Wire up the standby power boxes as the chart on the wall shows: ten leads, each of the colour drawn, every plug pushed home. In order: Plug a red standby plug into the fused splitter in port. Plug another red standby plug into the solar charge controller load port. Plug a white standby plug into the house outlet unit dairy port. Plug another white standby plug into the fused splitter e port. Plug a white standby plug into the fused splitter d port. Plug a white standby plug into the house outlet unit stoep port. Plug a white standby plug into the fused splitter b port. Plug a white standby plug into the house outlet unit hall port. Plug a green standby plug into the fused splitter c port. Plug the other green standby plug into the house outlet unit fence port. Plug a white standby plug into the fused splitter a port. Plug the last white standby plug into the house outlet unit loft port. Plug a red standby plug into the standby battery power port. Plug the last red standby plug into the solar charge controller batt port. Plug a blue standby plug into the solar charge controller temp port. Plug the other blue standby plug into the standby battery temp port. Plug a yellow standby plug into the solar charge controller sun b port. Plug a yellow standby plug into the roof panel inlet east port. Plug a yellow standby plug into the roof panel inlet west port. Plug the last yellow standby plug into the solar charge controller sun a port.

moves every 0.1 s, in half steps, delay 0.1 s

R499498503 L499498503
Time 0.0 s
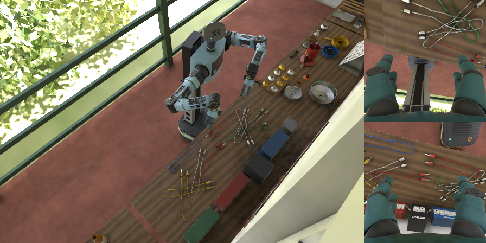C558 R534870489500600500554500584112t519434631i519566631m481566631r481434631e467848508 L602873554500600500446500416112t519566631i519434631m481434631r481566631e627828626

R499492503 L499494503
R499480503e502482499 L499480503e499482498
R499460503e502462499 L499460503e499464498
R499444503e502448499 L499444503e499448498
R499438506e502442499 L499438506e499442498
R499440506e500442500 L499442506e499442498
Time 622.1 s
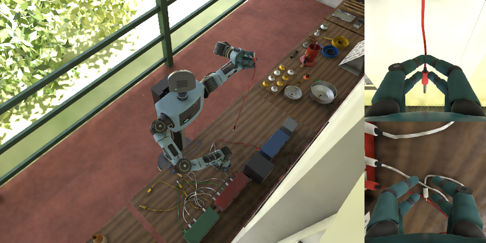C558 R549932426497600495411500546023t519481631i519520631m481519631r481481631e481862401 L580746496570484431570500571000t519505630i519496631m481488631r481512631e585808566

hold
hold
hold
hold
hold
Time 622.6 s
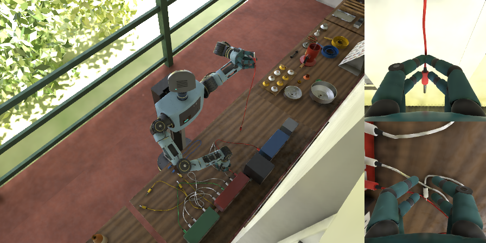C558 R549932426497600495411500546023t519481631i519520631m481519631r481481631e481862401 L580746496570484431570500571000t519505630i519496631m481488631r481512631e585808566

hold
hold
hold
hold
hold
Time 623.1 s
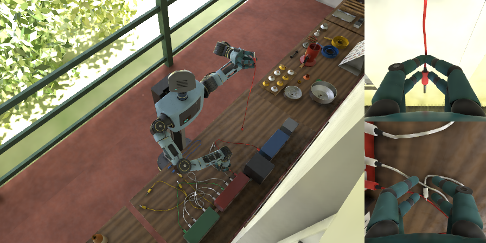C558 R549932426497600495411500546023t519481631i519520631m481519631r481481631e481862401 L580746496570484431570500571000t519505630i519496631m481488631r481512631e585808566

hold
hold
hold
hold
hold
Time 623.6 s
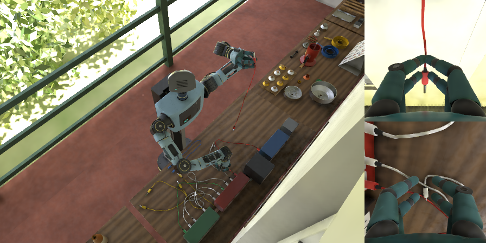C558 R549932426497600495411500546023t519481631i519520631m481519631r481481631e481862401 L580746496570484431570500571000t519505630i519496631m481488631r481512631e585808566

hold
hold
hold
hold
hold
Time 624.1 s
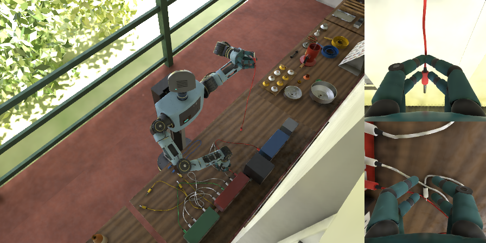C558 R549932426497600495411500546023t519481631i519520631m481519631r481481631e481862401 L580746496570484431570500571000t519505630i519496631m481488631r481512631e585808566

hold
hold
hold
hold
hold
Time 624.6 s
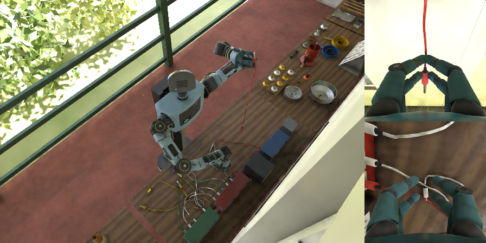C558 R549932426497600495411500546023t519481631i519520631m481519631r481481631e481862401 L580746496570484431570500571000t519505630i519496631m481488631r481512631e585808566

hold
hold
hold
hold
hold
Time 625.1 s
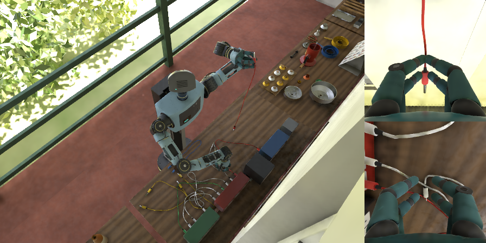C558 R549932426497600495411500546023t519481631i519520631m481519631r481481631e481862401 L580746496570484431570500571000t519505630i519496631m481488631r481512631e585808566

hold
hold
hold
hold
hold
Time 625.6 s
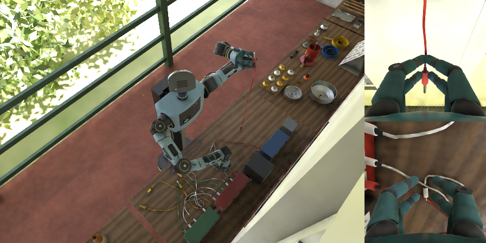C558 R549932426497600495411500546023t519481631i519520631m481519631r481481631e481862401 L580746496570484431570500571000t519505630i519495631m481488631r481512631e585808566

hold
hold
hold
hold
hold
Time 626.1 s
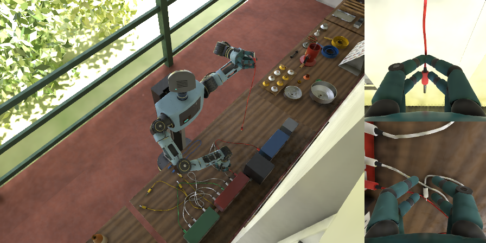C558 R549932426497600495411500546023t519481631i519520631m481519631r481481631e481862401 L580746496570484431570500571000t519505630i519496631m481488631r481512631e585808566

hold
hold
hold
hold
hold
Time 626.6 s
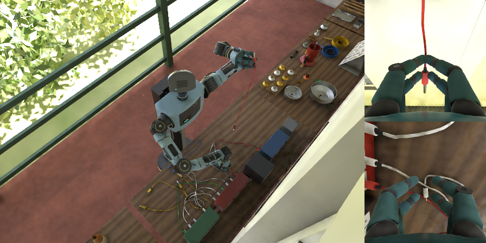C558 R549932426497600495411500546023t519481631i519520631m481519631r481481631e481862401 L580746496570484431570500571000t519505630i519496631m481488631r481512631e585808566

hold
hold
hold
hold
hold
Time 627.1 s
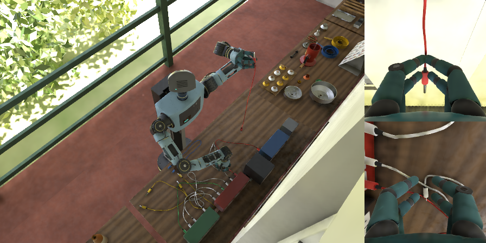C558 R549932426497600495411500546023t519481631i519520631m481519631r481481631e481862401 L580746496570484431570500571000t519505630i519496631m481488631r481512631e585808566

hold
hold
hold
hold
hold
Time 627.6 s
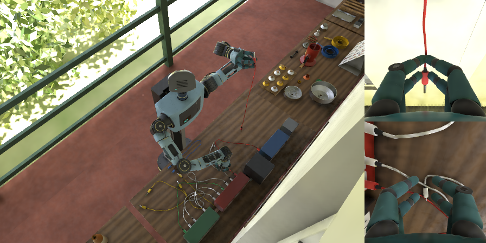C558 R549932426497600495411500546023t519481631i519520631m481519631r481481631e481862401 L580746496570484431570500571000t519505630i519495631m481488631r481512631e585808566

hold
hold
hold
hold
hold
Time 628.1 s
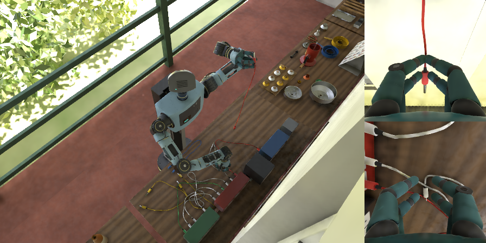C558 R549932426497600495411500546023t519481631i519520631m481519631r481481631e481862401 L580746496570484431570500571000t519505630i519496631m481488631r481512631e585808566

hold
hold
hold
hold
hold
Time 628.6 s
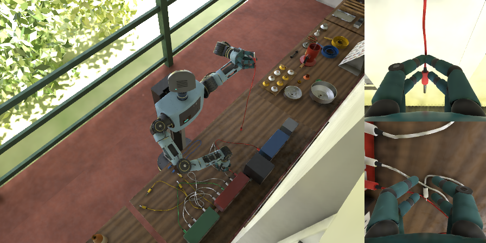C558 R549932426497600495411500546023t519481631i519520631m481519631r481481631e481862401 L580746496570484431570500571000t519505630i519495631m481488631r481512631e585808566

hold
hold
hold
hold
hold
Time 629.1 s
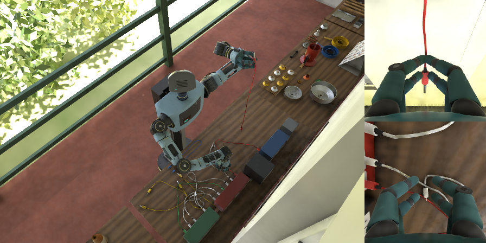C558 R549932426497600495411500546023t519481631i519520631m481519631r481481631e481862401 L580746496570484431570500571000t519505630i519496631m481488631r481512631e585808566

hold
hold
hold
hold
hold
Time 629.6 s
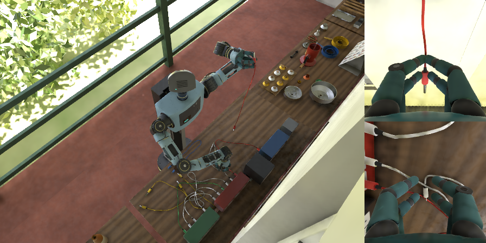C558 R549932426497600495411500546023t519481631i519520631m481519631r481481631e481862401 L580746496570484431570500571000t519505630i519496631m481488631r481512631e585808566

hold
hold
hold
hold
hold
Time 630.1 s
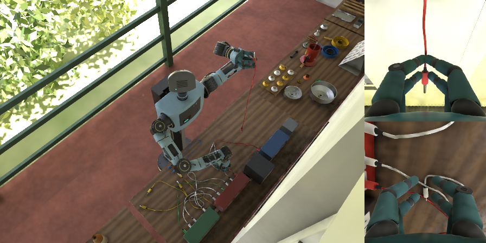C558 R549932426497600495411500546023t519481631i519520631m481519631r481481631e481862401 L580746496570484431570500571000t519505630i519495631m481488631r481512631e585808566

hold
hold
hold
hold
hold
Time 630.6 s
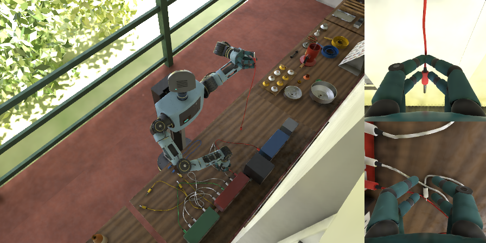C558 R549932426497600495411500546023t519481631i519520631m481519631r481481631e481862401 L580746496570484431570500571000t519505630i519495631m481488631r481512631e585808566

hold
hold
hold
hold
hold
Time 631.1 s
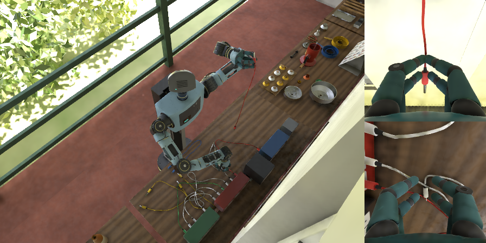C558 R549932426497600495411500546023t519481631i519520631m481519631r481481631e481862401 L580746496570484431570500571000t519505630i519495631m481488631r481512631e585808566

R492488496
R484478491
R474468483
R466466477500498500500
R458474470498496501500
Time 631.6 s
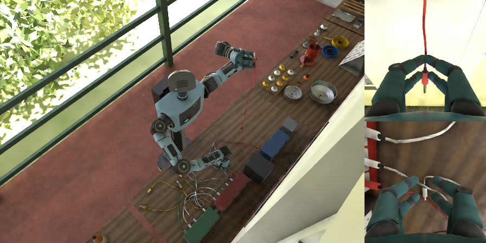C558 R548929425498600495411500546023t519481631i519520631m481519631r481481631e479861399 L580746496570484431570500571000t519505630i519495631m481488631r481512631e585808566

R453488466
R456510467498496501500
R462528472498496501500
R477544484497496502500
R493550497497496502500
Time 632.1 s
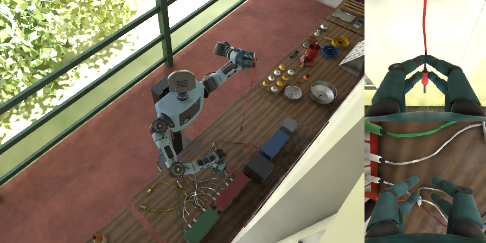C558 R540928419498600494410500544023t519481631i519520631m481519631r481481631e471859394 L580746496570484431570500571000t519505630i519495631m481488631r481512631e585808566

R512542514
R529528526498496501500
R542512537
R547506541e554502534
R543504539
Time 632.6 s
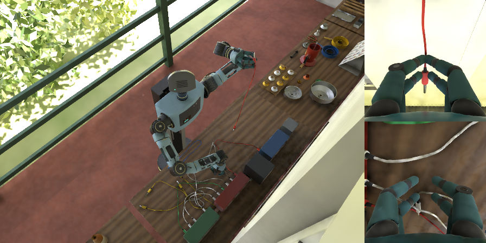C558 R542936421496600493409500542023t519481631i519520631m481519631r481481631e475863398 L580746496570484431570500571000t519505630i519495631m481488631r481512631e585808566

R537508533
R526514524
R514520514
R504520507
R499516503
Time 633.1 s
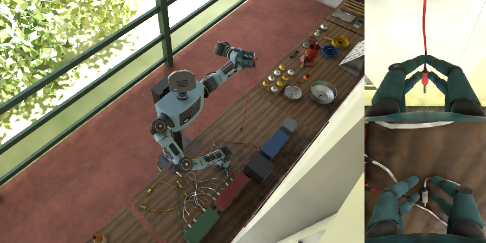C558 R550938427496600492409499541023t519481631i519520631m481519631r481481631e483864404 L580746496570484431570500571000t519505630i519495631m481488631r481512631e585808566

hold
R498504501
hold
hold
hold
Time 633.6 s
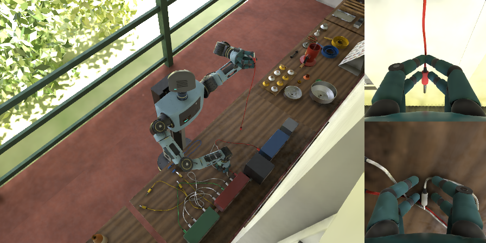C558 R550940428496600492409500541023t519481631i519520631m481519631r481481631e484864405 L580746496570484431570500571000t519505630i519495631m481488631r481512631e585808566

hold
Rr500499501
Rm500500501
hold
hold
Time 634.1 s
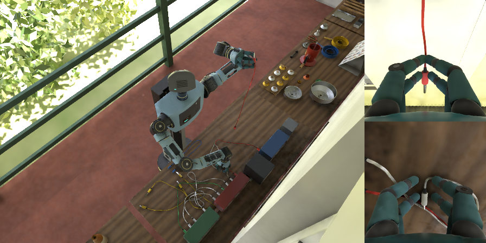C558 R550940428497600492409500541023t519481631i519520631m481519631r481481631e484864405 L580746496570484431570500571000t519505630i519495631m481488631r481512631e585808566

hold
hold
hold
hold
Rm500501500r500498500
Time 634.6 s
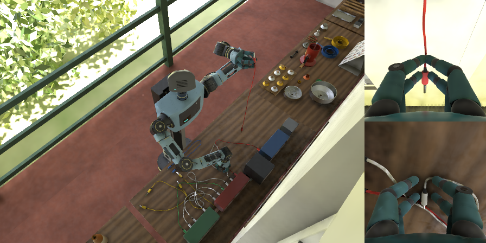C558 R550940428497600493409500541023t519481631i519520631m481519631r481481631e484864405 L580746496570484431570500571000t519505630i519495631m481488631r481512631e585808566

hold
hold
hold
hold
hold
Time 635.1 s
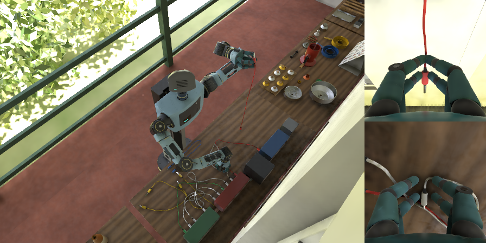C558 R550940428496600493409500541023t519481631i519520631m481519631r481481631e484864405 L580746496570484431570500571000t519505630i519495631m481488631r481512631e585808566

hold
Rr500498501
hold
hold
hold
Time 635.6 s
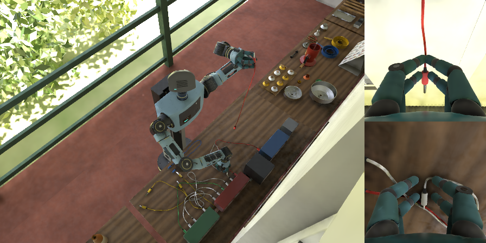C558 R550940428496600493409500541023t519481631i519520631m481519631r481481631e484864405 L580746496570484431570500571000t519505630i519495631m481488631r481512631e585808566

hold
Ri500499500
hold
Rm500501501
hold
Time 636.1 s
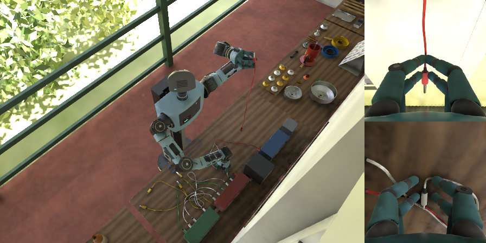C558 R550940428497600493409500541022t519481631i519519631m481519631r481481631e484864405 L580746496570484431570500571000t519505630i519495631m481488631r481512631e585808566

hold
hold
Ri500501500
hold
hold
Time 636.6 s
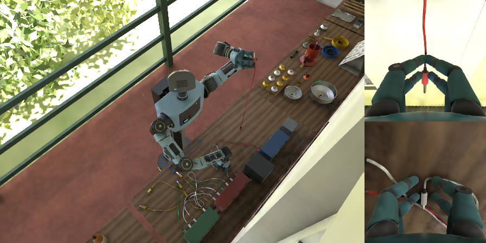C558 R550940428497600493409500541022t519481631i519519631m481519631r481480631e484864405 L580746496570484431570500571000t519505630i519495631m481488631r481512631e585808566

hold
hold
Rm500502500
hold
hold
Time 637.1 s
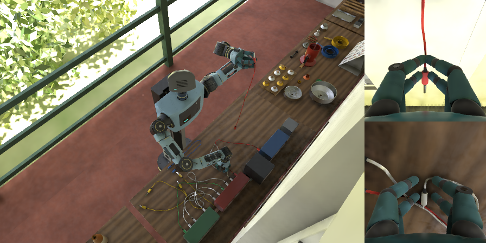C558 R550940428497600493409500541023t519481631i519520631m481519631r481480631e484864405 L580746496570484431570500571000t519505630i519495631m481488631r481512631e585808566

R497502499
hold
hold
Rm500501501
hold
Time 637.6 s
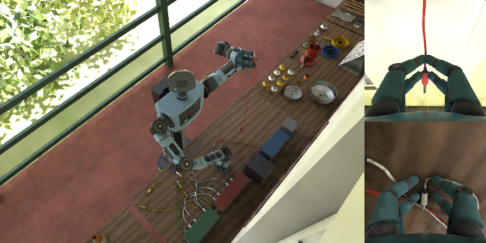C558 R550940428497600493409500541023t519481631i519520631m481520631r481481631e483864405 L580746496570484431570500571000t519505630i519495631m481488631r481512631e585808566

hold
hold
hold
hold
hold
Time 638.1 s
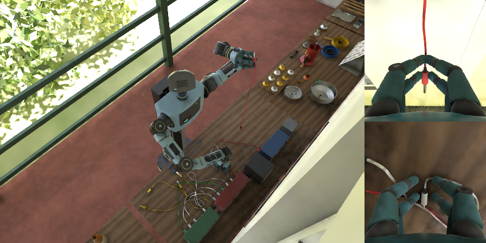C558 R550940428497600493409500541023t519481631i519520631m481520631r481481631e484864405 L580746496570484431570500571000t519505630i519495631m481488631r481512631e585808566

Rr500497501
hold
hold
Rt500506500i500495500m500495500r500504500
Rr500505500
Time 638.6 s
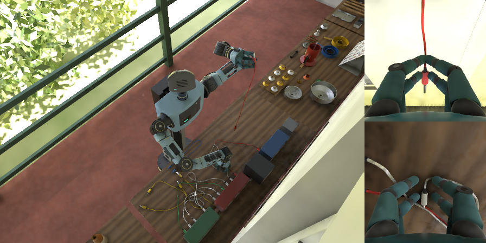C558 R550940428497600493409500541023t519481631i519520631m481519631r481481631e484864405 L580746496570484431570500571000t519505630i519495631m481488631r481512631e585808566

R497502499t500506500i500495500m500494500r500506500
Rt500506500i500495500m500494500r500506500
Rt500506500i500495500m500494500r500506500
Rt500506500i500495500m500494500r500506500
Rt500506500i500495500m500494500r500503500
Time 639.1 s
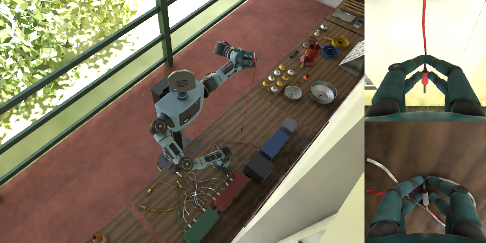C558 R550940428497600493409500541006t519490631i519513631m481514632r481487631e484864405 L580746496570484431570500571000t519505630i519495631m481488631r481512631e585808566

R497502499t500506499i500495500m500499499r500501499
Rt500506500i500495500
Ri500494500
Ri500493499
Ri500492499
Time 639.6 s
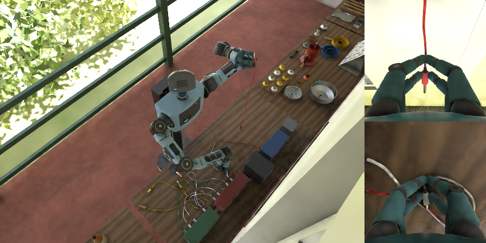C558 R550940428496600493409500541000t519496632i519509632m481513631r481487631e484864405 L580746496570484431570500571000t519505630i519495631m481488631r481512631e585808566

Rt500504498i500492498
Rt500511494i500485492m500488495r500512495
Rt500518490i500475486m500478490r500522490
Rt499521487i500470480m500473485r500527485
Ri500470481
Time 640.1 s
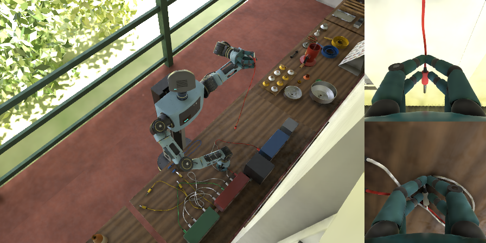C558 R550940428496600492409500541000t519498632i519508633m481511631r481489631e484864405 L580746496570484431570500571000t519505630i519495631m481488631r481512631e585808566

Rm500475486
hold
hold
hold
hold
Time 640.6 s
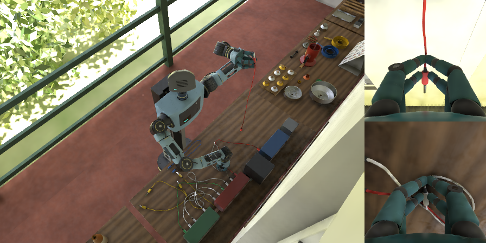C558 R550940428496600492409500541000t519498631i519508632m481511630r481490631e484864405 L580746496570484431570500571000t519505630i519495631m481488631r481512631e585808566

hold
hold
hold
hold
hold
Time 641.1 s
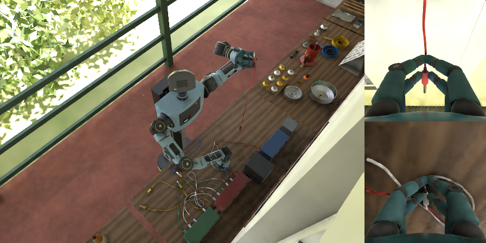C558 R550940428496600492409500541000t519498631i519508632m481511630r481490631e484864405 L580746496570484431570500571000t519505630i519495631m481488631r481512631e585808566

hold
hold
hold
hold
hold
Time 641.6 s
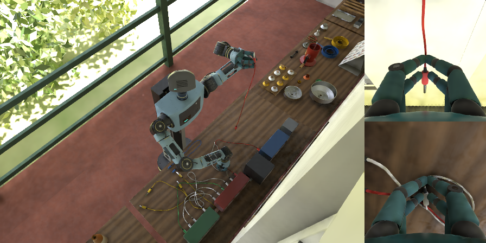C558 R550940428496600492409500541000t519498631i519508632m481511630r481490631e484864405 L580746496570484431570500571000t519505630i519495631m481488631r481512631e585808566

hold
hold
hold
hold
hold
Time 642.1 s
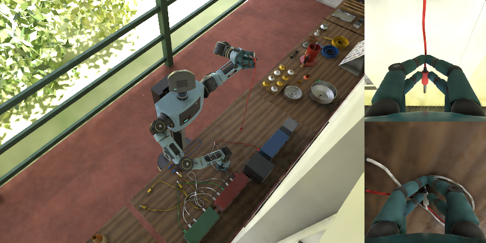C558 R550940428496600492409500541000t519498631i519508632m481511630r481490631e484864405 L580746496570484431570500571000t519505630i519495631m481488631r481512631e585808566

hold
hold
hold
hold
hold
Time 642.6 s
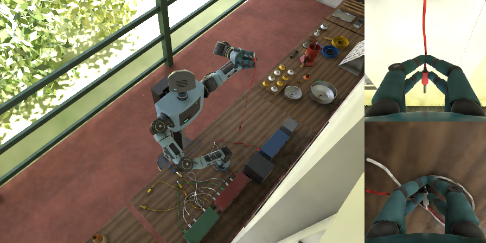C558 R550940428496600492409500541000t519498631i519508632m481511630r481490631e484864405 L580746496570484431570500571000t519505630i519495631m481488631r481512631e585808566

hold
hold
hold
hold
hold
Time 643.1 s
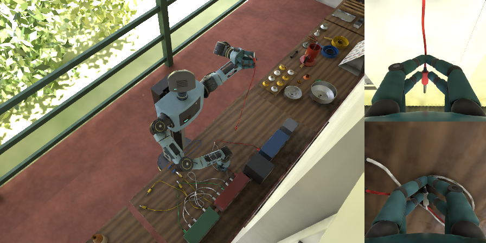C558 R550940428496600492409500541000t519498631i519508632m481511630r481490631e484864405 L580746496570484431570500571000t519505630i519495631m481488631r481512631e585808566

hold
hold
hold
hold
hold
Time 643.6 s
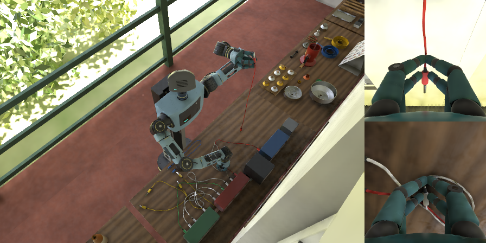C558 R550940428496600492409500541000t519498631i519508632m481511630r481490631e484864405 L580746496570484431570500571000t519505630i519495631m481488631r481512631e585808566

hold
hold
hold
hold
hold
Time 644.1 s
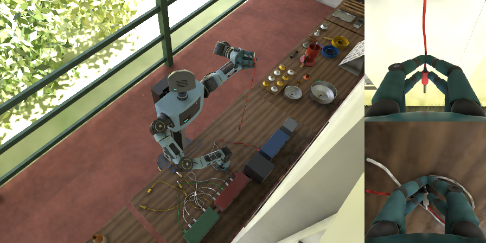C558 R550940428496600492409500541000t519498631i519508632m481511630r481490631e484864405 L580746496570484431570500571000t519505630i519495631m481488631r481512631e585808566

hold
hold
hold
hold
hold
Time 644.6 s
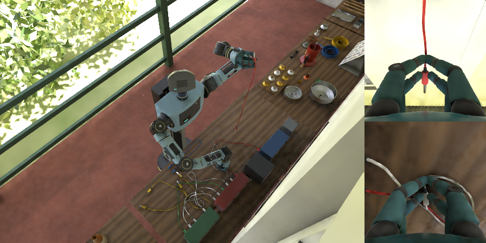C558 R550940428496600492409500541000t519498631i519508632m481511630r481490631e484864405 L580746496570484431570500571000t519505630i519495631m481488631r481512631e585808566

hold
hold
hold
hold
hold
